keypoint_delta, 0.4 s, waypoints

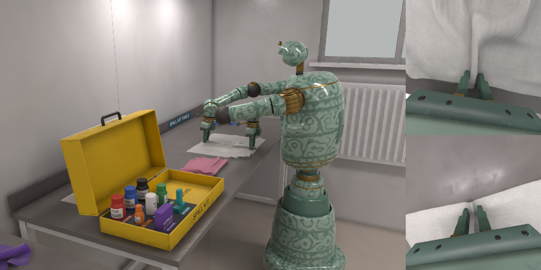R 13 652 2006, -14 99 7, 46 0 89, 18. L 273 653 1873, -1 100 -1, 44 1 90, 19. Base. Camera 667, 0 30 96, 100 1 0

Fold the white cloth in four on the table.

R503503499504499507495499491 L502502498496501493504501508 B500500500
